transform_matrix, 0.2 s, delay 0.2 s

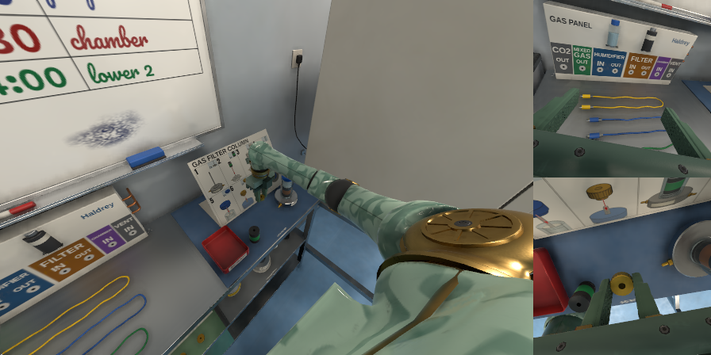R 534 -339 132, 0 0 -100, 18 -98 0, 28. L 359 409 211, 94 -12 -31, -12 -99 0, 110. Base. Head -37 40. Camera 116 -51 658, 61 -46 -64, -60 -80 0
right matrix: 0.985 0.175 -0.001 0.534 0.175 -0.985 -0.001 -0.339 -0.001 0.001 -1.000 0.132; gripper: 0.028
left matrix: 0.313 -0.122 0.942 0.359 -0.039 -0.993 -0.116 0.409 0.949 0.000 -0.315 0.211; gripper: 0.110
base: 0.000 0.000 0.000
head: -0.646 0.697

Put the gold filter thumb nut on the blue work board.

right matrix: 0.984 0.176 0.001 0.530 0.176 -0.984 0.002 -0.279 0.002 -0.002 -1.000 0.065; gripper: 0.022
left matrix: 0.312 -0.122 0.942 0.359 -0.039 -0.993 -0.116 0.409 0.949 0.000 -0.314 0.211
